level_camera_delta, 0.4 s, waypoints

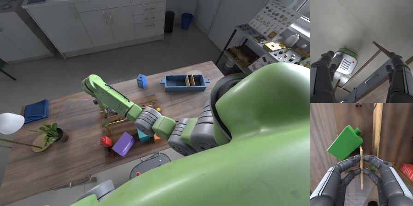R -281 679 343, 0 100 0, 31 0 -95, 0, tips 19 -6 146, 18 7 146, -18 7 146, -18 -6 145. L -531 645 -337, 0 100 0, -84 0 55, 126, tips 18 74 147, 18 -74 147, -18 -74 147, -18 74 147. Base. Head -30 60. Camera 769, 0 87 50, 100 0 0

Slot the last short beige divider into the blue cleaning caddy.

R499473501500500500500t500528481i500460469m500460469r500538471 L500500500 B500500500
